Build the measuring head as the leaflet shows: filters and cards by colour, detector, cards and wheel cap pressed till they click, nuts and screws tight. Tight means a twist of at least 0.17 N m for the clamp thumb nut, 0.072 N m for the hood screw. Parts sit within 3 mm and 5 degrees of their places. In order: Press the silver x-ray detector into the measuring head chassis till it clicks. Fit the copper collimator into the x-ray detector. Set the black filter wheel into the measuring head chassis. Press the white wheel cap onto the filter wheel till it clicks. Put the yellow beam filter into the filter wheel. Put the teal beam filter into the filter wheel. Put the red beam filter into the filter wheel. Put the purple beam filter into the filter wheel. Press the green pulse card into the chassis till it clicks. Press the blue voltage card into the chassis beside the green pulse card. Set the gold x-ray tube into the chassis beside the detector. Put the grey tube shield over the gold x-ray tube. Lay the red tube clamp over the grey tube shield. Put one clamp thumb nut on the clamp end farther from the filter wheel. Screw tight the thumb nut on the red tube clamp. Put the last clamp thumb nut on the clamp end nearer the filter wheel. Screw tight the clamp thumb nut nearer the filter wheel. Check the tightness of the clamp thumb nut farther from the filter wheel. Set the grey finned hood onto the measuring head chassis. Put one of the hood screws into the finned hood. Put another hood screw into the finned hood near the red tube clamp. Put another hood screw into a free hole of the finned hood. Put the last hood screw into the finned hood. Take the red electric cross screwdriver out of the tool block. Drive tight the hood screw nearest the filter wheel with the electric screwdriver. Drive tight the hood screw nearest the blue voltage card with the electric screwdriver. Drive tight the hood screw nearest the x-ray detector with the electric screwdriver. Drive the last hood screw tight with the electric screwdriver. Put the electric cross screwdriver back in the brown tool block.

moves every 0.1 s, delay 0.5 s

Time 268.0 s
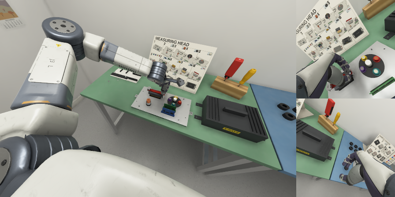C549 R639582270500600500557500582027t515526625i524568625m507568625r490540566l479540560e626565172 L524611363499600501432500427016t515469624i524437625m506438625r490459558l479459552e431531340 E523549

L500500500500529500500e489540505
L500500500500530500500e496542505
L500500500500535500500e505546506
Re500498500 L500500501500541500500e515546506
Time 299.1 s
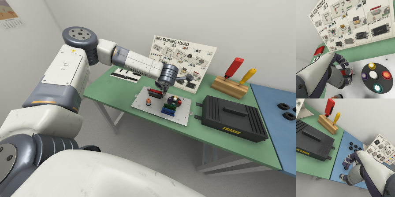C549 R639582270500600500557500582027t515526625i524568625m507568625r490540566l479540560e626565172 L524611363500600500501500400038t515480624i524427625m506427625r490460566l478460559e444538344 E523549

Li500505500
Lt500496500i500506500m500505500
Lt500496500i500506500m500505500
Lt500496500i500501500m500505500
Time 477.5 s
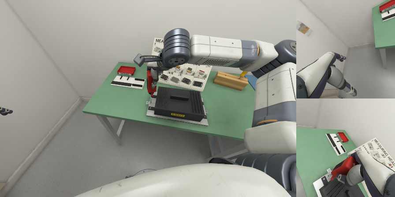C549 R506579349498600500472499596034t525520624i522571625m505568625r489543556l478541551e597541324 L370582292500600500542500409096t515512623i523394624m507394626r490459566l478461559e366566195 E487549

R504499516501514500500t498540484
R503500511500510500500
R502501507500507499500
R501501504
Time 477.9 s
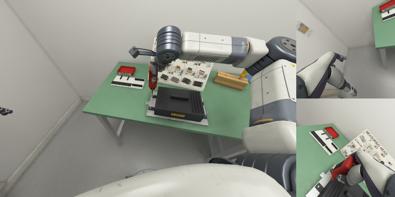C549 R509579359498600501501499600034t525520624i522571625m505568625r489543556l478541551e592539327 L370582292500600500542500409096t515512623i523394624m507394626r490459566l478461559e366566195 E487549

Rt499540484m500482492
hold
hold
R499501500
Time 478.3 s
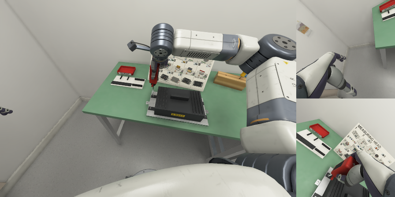C549 R510580364498600501516499599034t526520624i522571625m505568625r489543556l478541551e589539328 L370582292500600500542500409096t515512623i523394624m507394626r490459566l478461559e366566195 E487549

R498504500500500499500
R499505500
R500504500
R500503500
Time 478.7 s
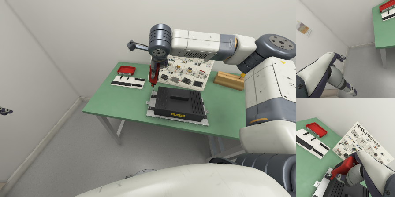C549 R510580365499600501518499598034t528521624i522571625m505568625r489543556l478541551e588539328 L370582292500600500542500409096t515512623i523394624m507394626r490459566l478461559e366566195 E487549

R500502499
R500503499
R500503500
R500504500
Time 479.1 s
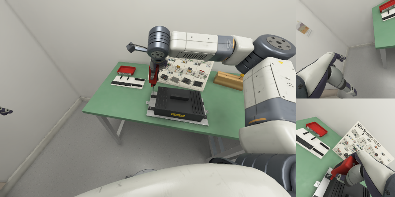C549 R510582365500600501518499598034t528521624i522571625m505568625r489543556l478541551e588539329 L370582292500600500542500409096t515512623i523394624m507394626r490459566l478461559e366566195 E487549

R500505500
R500506500
hold
hold
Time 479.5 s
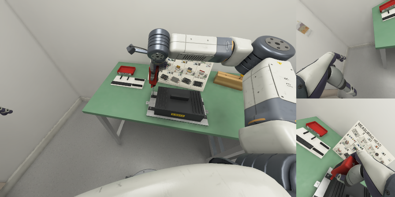C549 R510583365500600502518498598033t529521624i522571625m505567624r489543556l478541551e588540329 L370582292500600500542500409096t515512623i523394624m507394626r490459566l478461559e366566195 E487549

R501506500
R501507500
Rt497540485m500484494
hold
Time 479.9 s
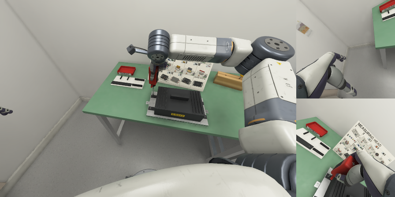C549 R509583365500600502518498598033t529521624i522571625m505567624r489543556l478541551e588540329 L370582292500600500542500409096t515512623i523394624m507394626r490459566l478461559e366566195 E487549

hold
hold
R500507499
hold
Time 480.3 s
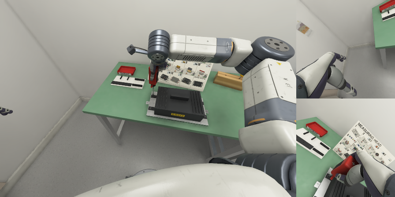C549 R509583366500600502518498598033t529521624i522571625m505567624r489543556l478541551e588540329 L370582292500600500542500409096t515512623i523394624m507394626r490459566l478461559e366566195 E487549

hold
R501507500
hold
hold
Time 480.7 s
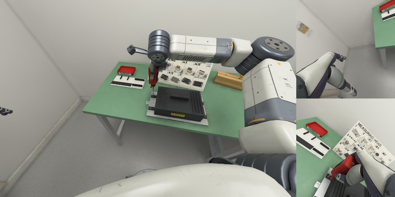C549 R509583365500600502518498598033t530521624i522571625m505567624r489543556l478541551e588540329 L370582292500600500542500409096t515512623i523394624m507394626r490459566l478461559e366566195 E487549

hold
R500508500
hold
hold
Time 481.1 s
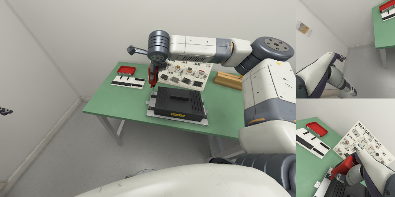C549 R509583365500600502518498598033t530521624i522571625m505567624r489543556l478541551e588541329 L370582292500600500542500409096t515512623i523394624m507394626r490459566l478461559e366566195 E487549

hold
R501508500
hold
hold
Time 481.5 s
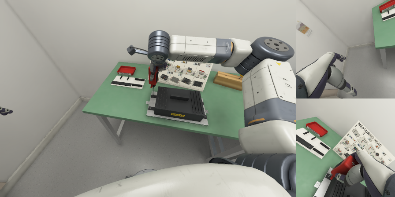C549 R509584366500600502518498598033t530521624i522571625m505567624r489543556l478541551e588541329 L370582292500600500542500409096t515512623i523394624m507394626r490459566l478461559e366566195 E487549

hold
hold
hold
hold
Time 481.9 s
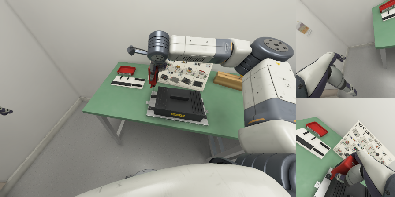C549 R509584366500600502518498598033t530521624i522571625m505567624r489543556l478541551e588541329 L370582292500600500542500409096t515512623i523394624m507394626r490459566l478461559e366566195 E487549

hold
hold
Rt495540485m500486495
hold
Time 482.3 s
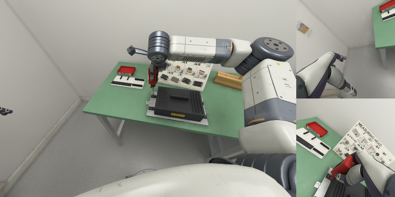C549 R509584366500600502518498598033t530521624i522571625m505567624r489543556l478541551e588541329 L370582292500600500542500409096t515512623i523394624m507394626r490459566l478461559e366566195 E487549

hold
hold
R501507499m500482494
Rt502540484m499480492
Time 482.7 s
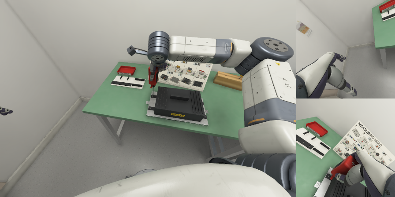C549 R509584366500600502518498598033t530521624i522571625m505567624r489543556l478541551e588541329 L370582292500600500542500409096t515512623i523394624m507394626r490459566l478461559e366566195 E487549

Rt507540484
Rt512540483m498476491
Rt515541483
hold
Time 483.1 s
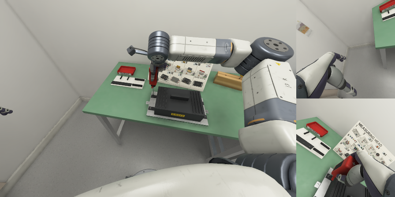C549 R509584365500600502517498598036t520521624i523571625m507572626r489543556l478541551e588541329 L370582292500600500542500409096t515512623i523394624m507394626r490459566l478461559e366566195 E487549

hold
R502504500499497499500
R502501501499492499500
R502499501499489500500
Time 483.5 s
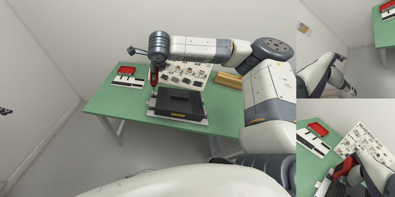C549 R509584365500600502516498599036t516520624i524570625m507573626r489543556l478541551e588541329 L370582292500600500542500409096t515512623i523394624m507394626r490459566l478461559e366566195 E487549

R501499501500488500500e512499494
R500498501500489500500
R499498501500490500500
R499498501500491501500t507541483i497477493m499481492
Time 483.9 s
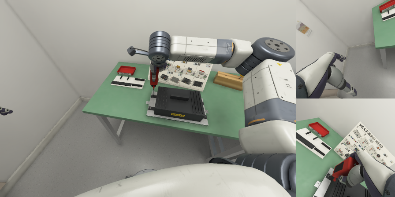C549 R509584365500600502508498600036t520520624i523570625m507572626r489543556l478541551e590541328 L370582292500600500542500409096t515512623i523394624m507394626r490459566l478461559e366566195 E487549

R499498500500491501500
R499497500500492500500
R499495500500494500500
R499492500i500478493m500485494
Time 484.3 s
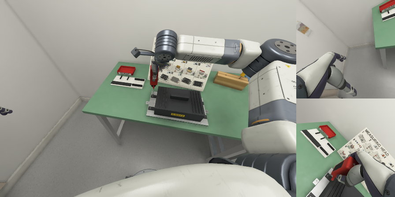C549 R509583365500600502491498600035t526520624i523570625m506569626r489543556l478541551e595541326 L370582292500600500542500409096t515512623i523394624m507394626r490459566l478461559e366566195 E487549

R500487499500500501500
R500479499
R500469500t490539485i501478493m501483492
R504457500501502501500
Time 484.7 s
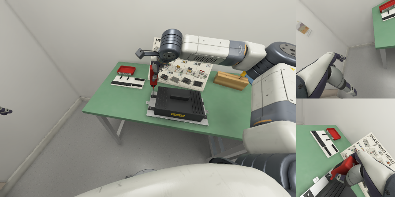C549 R509584366500600502477499597033t530521624i520570625m505567625r489543556l478541551e597543324 L370582292500600500542500409096t515512623i523394624m507394626r490459566l478461559e366566195 E487549

R513463500e504484494
R526468508499503500500e514487488
R539474513499505500500
R548482514500506500500t495540485i498479493
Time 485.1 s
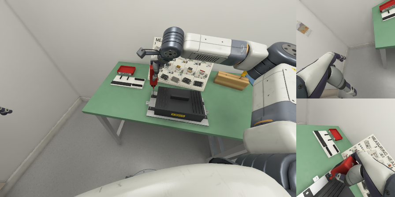C549 R509577366499600502475498597030t536523623i520571626m505565625r489543556l478541551e597540323 L370582292500600499542500409096t515512623i523394624m507394626r490459566l478461559e366566194 E487549

R550488513500506500500
R551490514500507500500
R550491515500506500500t497540485e521504481
R550491515500506499500e519502481
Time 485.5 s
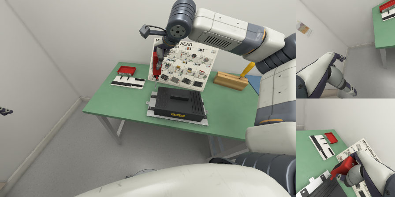C549 R520563369499600501480498598034t527520624i523571626m506568625r489543556l478541551e603536319 L370583292500600499542500409096t515512623i523394624m507394626r490459566l478461559e366566194 E487549

R550490514500506499500t498540485e517502482
R550490514500506500500
R550490514500506500500t498540485
R551490515500507499500
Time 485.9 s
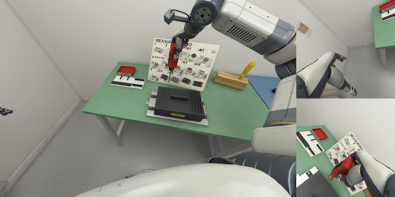C549 R541558375499600501489498599034t527520624i522571626m506568625r489543556l478541551e613538311 L370582292500600500542500409096t515512623i523394624m507394626r490459566l478461559e366566195 E487549

R550490515500507499500
R550490514501506500500t498540485i499478493
R550490514501506500500
R550490514500506500500e504498493
